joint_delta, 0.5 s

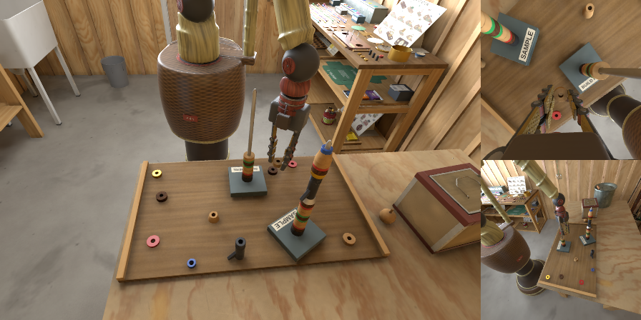R joints -42 34 7 108 -7 29 68, 462 366 115, 7 -2 -100, -34 -94 0, 30. Torso joints 267. Camera 1018 332 622, -72 -10 -69, -18 98 4

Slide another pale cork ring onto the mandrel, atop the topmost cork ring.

R505446474502533568243495
